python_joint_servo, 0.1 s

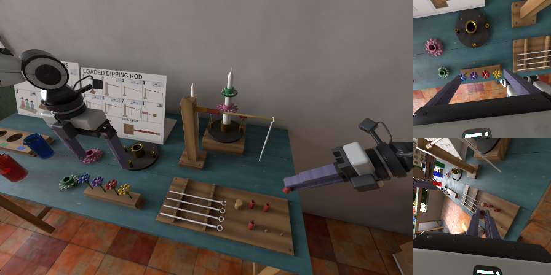R joints 84 64 -94 106 -55 55 16, 437 -147 159, 1 71 -71, 17 -70 -70, 15. L joints -30 117 21 112 108 -71 31, 395 383 170, 0 0 -100, 0 -100 0, 128. Torso joints 387. Base. Camera 151 18 554, 71 16 -68, 22 -98 0
right.servo_j([1.468, 1.125, -1.642, 1.845, -0.963, 0.961, 0.282])
right.gripper.move(0.015)
left.servo_j([-0.526, 2.046, 0.363, 1.958, 1.885, -1.233, 0.543])
left.gripper.move(0.128)
torso.move(0.387)
base.move(0.000, 0.000, 0.000)

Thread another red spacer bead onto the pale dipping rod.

right.servo_j([1.537, 1.075, -1.663, 1.720, -0.895, 1.032, 0.676])
right.gripper.move(0.000)
